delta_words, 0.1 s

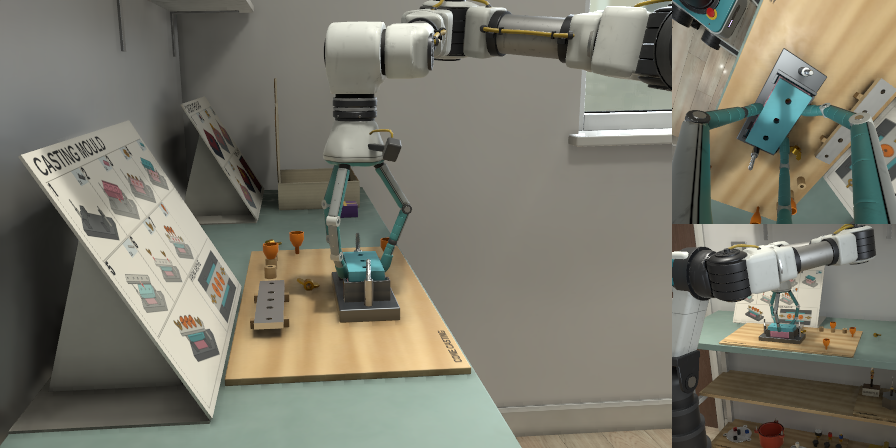R 20 271 947, -2 100 0, -100 -2 -7, 57, tips 0 -39 199, 28 17 199, -27 17 198. Base. Camera 334, 0 22 98, 100 2 0

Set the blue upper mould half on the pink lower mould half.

R left 1 down 1 tipaway 0 close 14t500501500i500499500m500499500 B500500500
